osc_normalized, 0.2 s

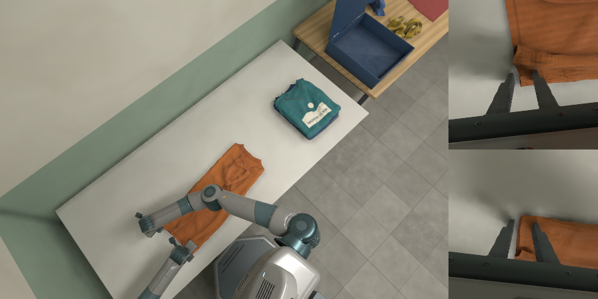R 609 119 815, 0 -10 -99, -1 -99 10, 37. L 400 120 818, 0 -11 -99, -1 -99 11, 37. Base. Camera 247 6 2425, 23 -26 -94, -76 -65 -1

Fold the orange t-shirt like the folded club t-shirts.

[0.000, 0.000, 0.000, 0.000, 0.000, 0.000, 0.42, -0.002, -0.004, -0.004, 0.000, 0.000, 0.000, 0.42, 0.000, 0.000, 0.000]
